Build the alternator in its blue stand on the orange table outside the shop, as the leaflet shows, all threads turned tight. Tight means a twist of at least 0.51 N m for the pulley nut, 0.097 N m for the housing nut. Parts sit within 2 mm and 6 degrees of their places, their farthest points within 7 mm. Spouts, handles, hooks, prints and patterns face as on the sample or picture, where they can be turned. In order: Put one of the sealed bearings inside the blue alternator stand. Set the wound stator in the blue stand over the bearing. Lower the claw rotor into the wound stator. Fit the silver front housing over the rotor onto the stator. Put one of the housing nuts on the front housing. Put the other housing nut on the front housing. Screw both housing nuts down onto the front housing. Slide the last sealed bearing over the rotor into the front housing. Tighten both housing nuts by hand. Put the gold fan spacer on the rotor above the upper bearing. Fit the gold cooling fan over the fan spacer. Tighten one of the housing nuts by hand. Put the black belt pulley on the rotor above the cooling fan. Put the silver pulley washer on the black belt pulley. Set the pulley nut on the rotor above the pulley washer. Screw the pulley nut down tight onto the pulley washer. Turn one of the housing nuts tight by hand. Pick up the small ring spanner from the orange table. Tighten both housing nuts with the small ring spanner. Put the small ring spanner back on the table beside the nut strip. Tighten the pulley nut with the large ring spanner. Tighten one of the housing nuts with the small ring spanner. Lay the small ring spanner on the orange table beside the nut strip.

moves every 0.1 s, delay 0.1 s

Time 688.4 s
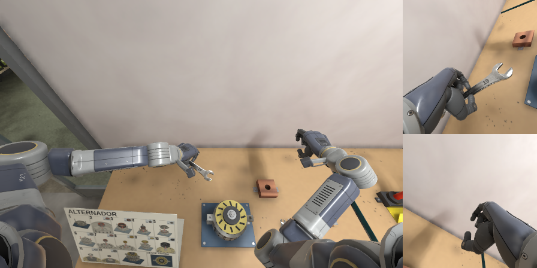C550 R598633345500591540500460591017t517524607i517569608m506543574r490540566l479539560e552633256 L491654335500600502436502423006t518469607i518439609m506456566r490458559l479459553e400581295 E500550

L523503492500519500500
L523503492500519500500
L523503492501519500500
L522504491500518500500
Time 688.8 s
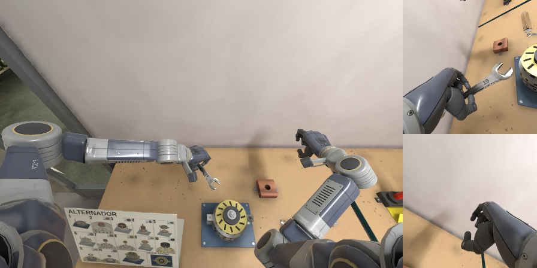C550 R598633345500591540500460591017t517524607i517569608m506543574r490540566l479539560e551633255 L501656332500600502417502444006t518469607i518439609m506456566r490458559l479459553e408574303 E500550

L521504491500518500500
L519503491500516500500
L515503491500512500500
L513505489500507500500e512506504
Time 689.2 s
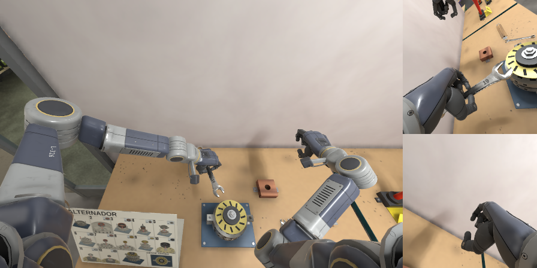C550 R598633345500591540500460591017t517524607i517569608m506543574r490540566l479539560e551633255 L510658329501600502405501468006t518469607i518439609m506456566r490458559l479459553e420564311 E500550

R499499498 L512508486
L510509484
L508508485
L505504490
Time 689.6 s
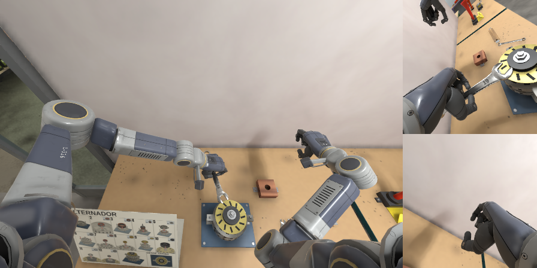C550 R598634345500591540500460591017t517524607i517569608m506543574r490540566l479539560e551634255 L515662325501600502403501474006t518469607i518439609m506456566r490458559l479459553e424569312 E500550

hold
L500499498
hold
hold
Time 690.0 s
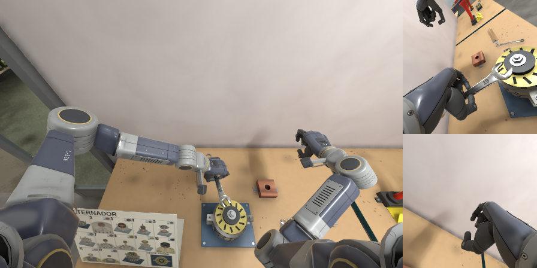C550 R598634345500591540500460591017t517524607i517569608m506543574r490540566l479539560e551633255 L517663322501600502403501474006t518469607i518439609m506456566r490458559l479459553e424573311 E500550

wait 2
L499499498
L498499498
hold
L499499498
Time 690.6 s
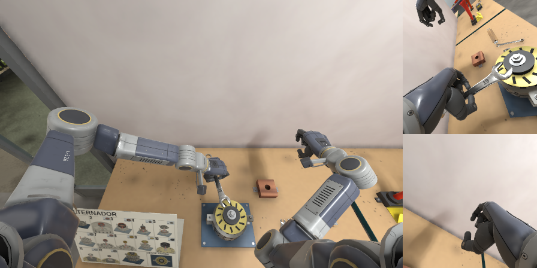C550 R598634345500591540500460591017t517524607i517569608m506543574r490540566l479539560e551634255 L517663322501600502403501474006t518469607i518439609m506456566r490458559l479459553e424573311 E500550

hold
hold
L503503493
L506506489
L505504491
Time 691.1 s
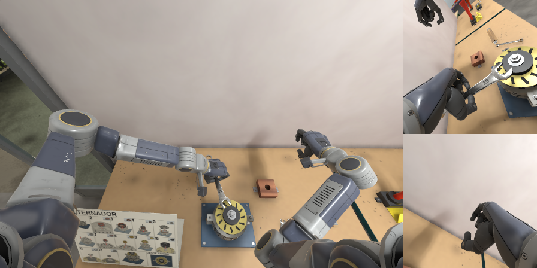C550 R598634345500591540500460591017t517524607i517569608m506543574r490540566l479539560e551633255 L517665320501600502403501474006t518469607i518439609m506456566r490458559l479459553e424574311 E500550

hold
hold
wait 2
L499499497500499500500
L499500496500498500500
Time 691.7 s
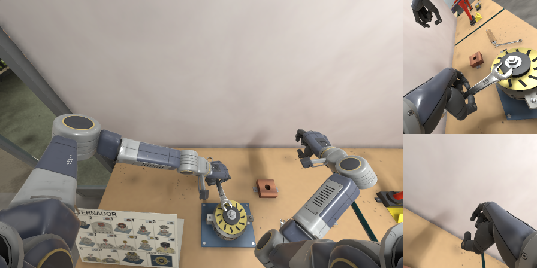C550 R598634345500591540500460591017t517524607i517569608m506543574r490540566l479539560e551633255 L518666319501600502403501474006t518469607i518439609m506456566r490458559l479459553e424577310 E500550

L499501495
L498502494501498500500
L499501494
L500500495500499499500
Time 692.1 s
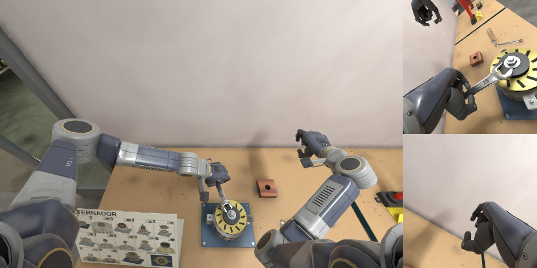C550 R598634345500591540500460591017t517524607i517569608m506543574r490540566l479539560e551633255 L518666318501600503404501471006t518469607i518439609m506456566r490458559l479459553e422581308 E500550

hold
L500499498500499500500
hold
L500499499500500500500
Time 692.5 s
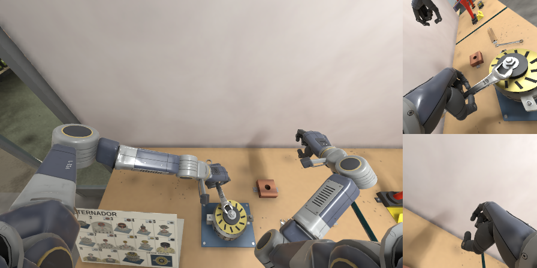C550 R598634345500591540500460591017t517524607i517569608m506543574r490540566l479539560e551633255 L518667317501600503405502470006t518469607i518439609m506456566r490458559l479459553e421583307 E500550

hold
hold
L499498497
L499498496
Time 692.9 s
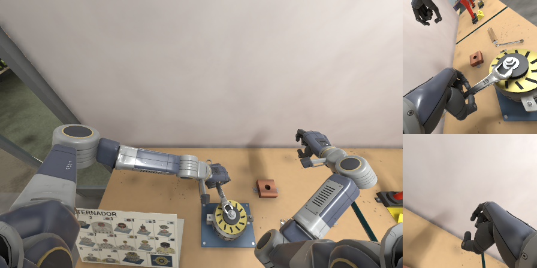C550 R598634345500591540500460591017t517524607i517569608m506543574r490540566l479539560e551633255 L518667317501600502405502470006t518469607i518439609m506456566r490458559l479459553e422583308 E500550

hold
L500499497
L500499497
L500499497
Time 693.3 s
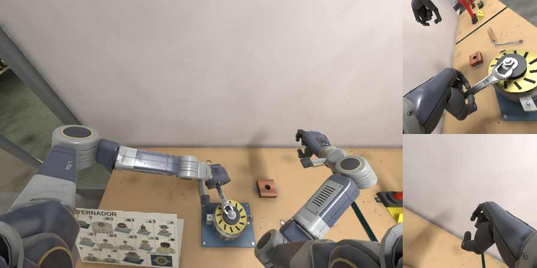C550 R598633345500591540500460591017t517524607i517569608m506543574r490540566l479539560e551633255 L518667317501600503405502470006t518469607i518439609m506456566r490458559l479459553e421584307 E500550

L501499498
L501499498
L500499497
L500499497
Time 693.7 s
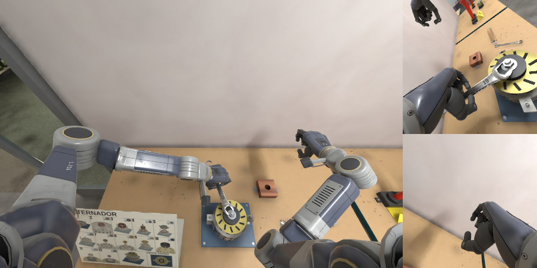C550 R598634345500591540500460591017t517524607i517569608m506543574r490540566l479539560e551633255 L519667316501600502405502470006t518469607i518439609m506456566r490458559l479459553e422584307 E500550

L501498496
L501498496
L501499497
hold
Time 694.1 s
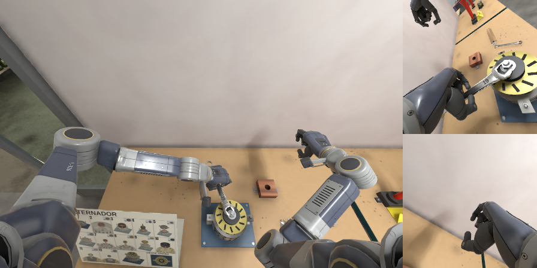C550 R598634345500591540500460591017t517524607i517569608m506543574r490540566l479539560e551633255 L519667315501600502405502470006t518469607i518439609m506456566r490458559l479459553e422585307 E500550

hold
hold
L501499496
L502498494
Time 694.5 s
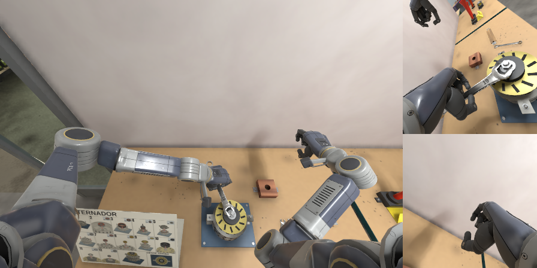C550 R598634345500591540500460591017t517524607i517569608m506543574r490540566l479539560e551633255 L519667315501600502405502470006t518469607i518439609m506456566r490458559l479459553e422585307 E500550

L503498494
L502499495
L502499495
L502499496
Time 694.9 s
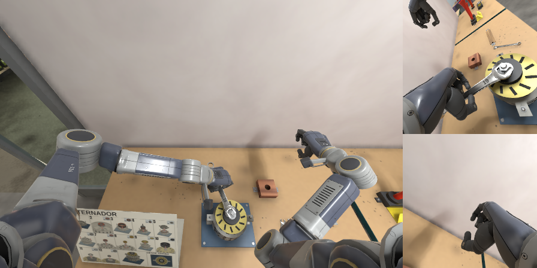C550 R598633345500591540500460591017t517524607i517569608m506543574r490540566l479539560e551633255 L521667313501600503405502470006t518469607i518439609m506456566r490458559l479459553e422587306 E500550

L501499497
hold
hold
L501499499500503500500
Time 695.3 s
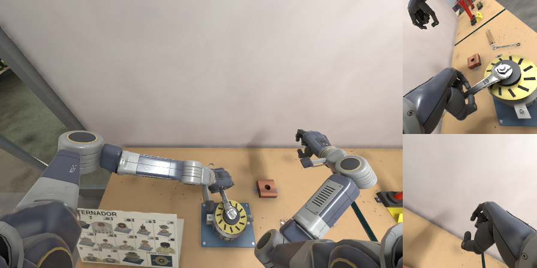C550 R598634345500591540500460591017t517524607i517569608m506543574r490540566l479539560e551633255 L521667312501600502405502470006t518469607i518439609m506456566r490458559l479459553e423588306 E500550

L503499500500505500500
L504498501500506500500
L504498500500505500500e511483510
L503499500500503500500e507490506
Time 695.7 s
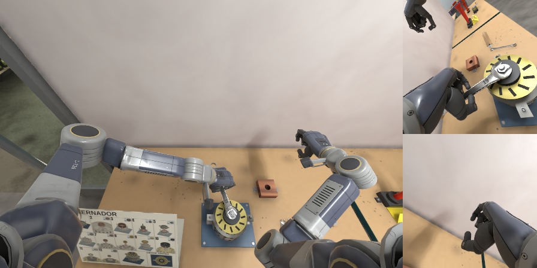C550 R598633345500591540500460591017t517524607i517569608m506543574r490540566l479539560e551633255 L523667313501600502403501477006t518469607i518439609m506456566r490458559l479459553e425584309 E500550

Le504495503
Li501504497
hold
hold
L503498499500503500500
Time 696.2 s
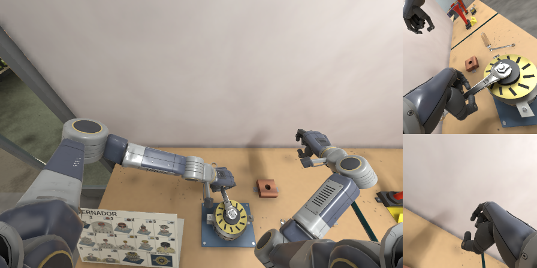C550 R598633345500591540500460591017t517524607i517569608m506543574r490540566l479539560e552633256 L523667313501600502402501479006t519470607i518440608m506456566r490458559l479459553e427581310 E500550

L505498500500505500500
L505498500500504500500
hold
hold
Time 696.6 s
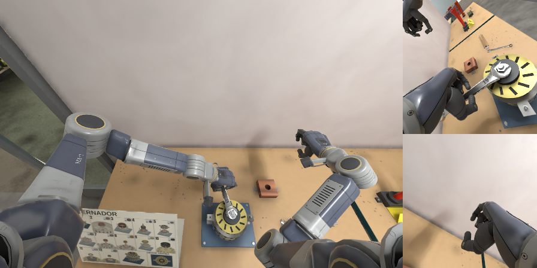C550 R599633345500591540500460591017t517524607i517569608m506543574r490540566l479539560e552633256 L524667313501600502401501484006t519470608i519440607m506456566r490458559l479459553e430577312 E500550

hold
L504499500500502500500
L506499500500504500500
L505498500500503499500
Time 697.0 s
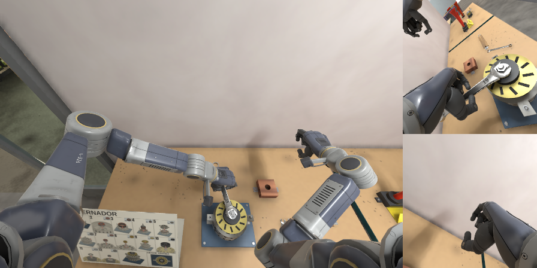C550 R599633345500591540500460591017t517524607i517569608m506543574r490540566l479539560e552633256 L525667313501600502401501485006t519470608i519440607m506456566r490458559l479459553e431576313 E500550

hold
hold
hold
L504498499500503500500t498497497i500503499
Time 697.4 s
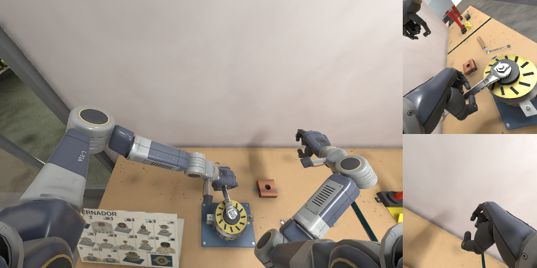C550 R598633345500591540500460591017t517524607i517569608m506543574r490540566l479539560e552633256 L525667314502600502401502488007t519470608i519440607m506456566r490458559l479459553e433574314 E500550

L506498500500505500500e513491504
L506498500e508496502
Le504498501
hold
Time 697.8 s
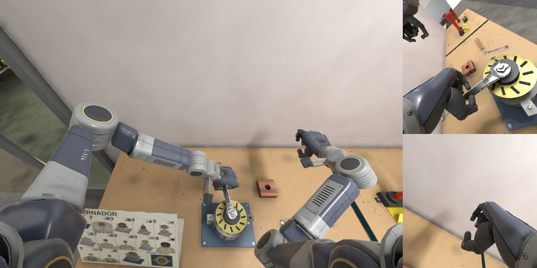C550 R599633345500591540500460591017t517524607i517569608m506543574r490540566l479539560e552633256 L526667314501600502400502492007t519470608i518441608m506456566r490458559l479459553e436572315 E500550

hold
L500498499500498500500
L499498499500496500500
L497499498500495500500
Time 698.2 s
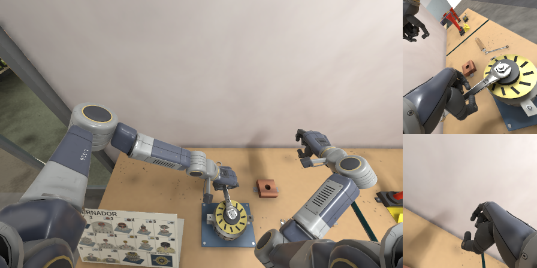C550 R598633345500591540500460591017t517524607i517569608m506543574r490540566l479539560e552633256 L526667314502600502400502490007t518470608i518440608m506456566r490458559l479459553e435573314 E500550

L496499498500495500500
L496498499500496500500t499495496
L496498500500497500500t499493495i501506498m500499499r500500499l500500499
L496499501
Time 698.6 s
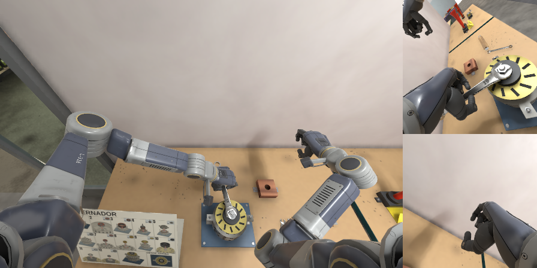C550 R598633345500591540500460591017t517524607i517569608m506543574r490540566l479539560e551633256 L525667314502600502401502484006t518470607i518440608m506456566r490458559l479459553e430577312 E500550

L497499502m500499498r500499498l500499498
L497499505
L495499507e503490503
L494498509e504487504
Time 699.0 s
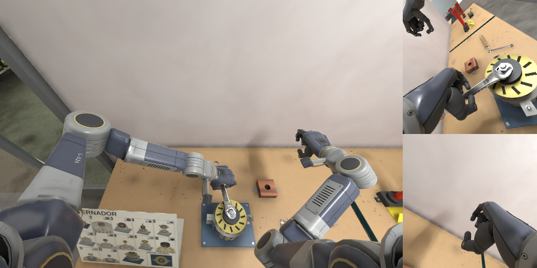C550 R598633345500591540500460591017t517524607i517569608m506543574r490540566l479539560e551633256 L524667315502600502401502484007t518469607i518440608m506455564r490457557l478458551e429577312 E500550

L493497511e504485504
L493496512e504483504
L493494512e500488502
L493493509e494496499
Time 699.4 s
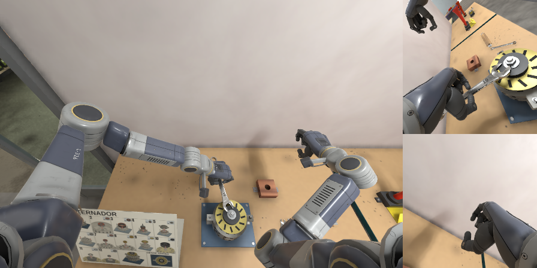C550 R598633345500591540500460591017t517524607i517569608m506543574r490540566l479539560e551633256 L521666320502600502401502483006t518468606i518439610m506455564r490457557l478458551e430571313 E500550

L493493508e495497499
L496494504
Lt499497499i502508496m500500499r500499499
hold
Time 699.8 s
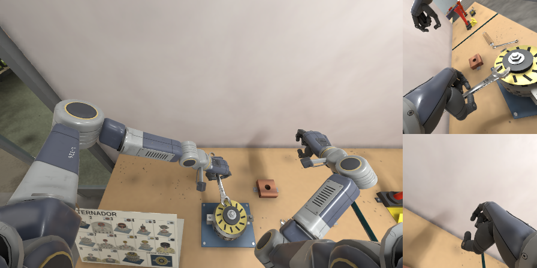C550 R598633345500591540500460591017t517524607i517569608m506543574r490540566l479539560e551633255 L519664323502600502401502483005t518467605i518439610m506455564r490457557l478458551e428569313 E500550

hold
L495501507500498500500
L490502515500496500500
L488502519500496500500
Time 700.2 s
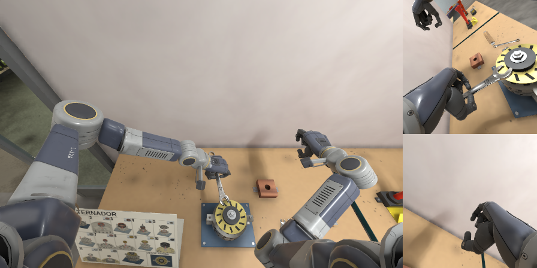C550 R598633345500591540500460591017t517524607i517569608m506543574r490540566l479539560e551633255 L518664326501600502402502481005t518467606i519439610m506455563r490456556l478458551e428570313 E500550

L488503519501496500500
L487504519500495500500
L487503518500495500500i501508495e492507496
L486502516500493500500e494499498
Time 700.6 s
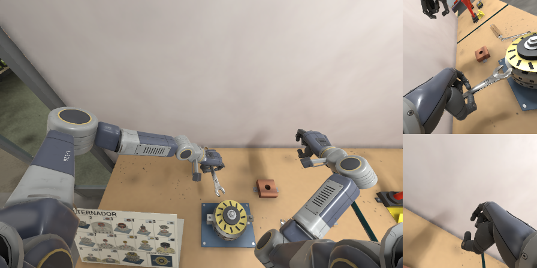C550 R598633345500591540500460591017t517524607i517569608m506543574r490540566l479539560e551633255 L513666335501600502403502475005t518467606i518439610m506455563r490456556l478458551e424573311 E500550

L485502513501490500500e497494500
L482502511501486500500e493496498
L479503509500483500500e485506493
L478503508500481500500
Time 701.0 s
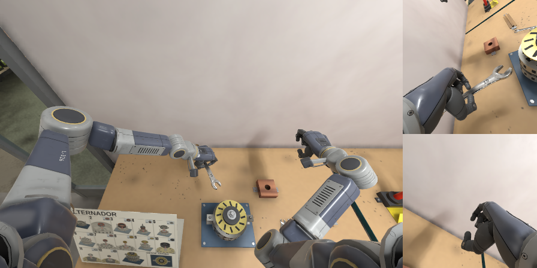C550 R598633345500591540500460591017t517524607i517569608m506543574r490540566l479539560e551633255 L505668341501600503409502459005t518467606i518439610m506455563r490456556l478458551e421572310 E500550

L477503508500480500500
L476502508501481500500
L476502507501481500500
L479501505501481500500
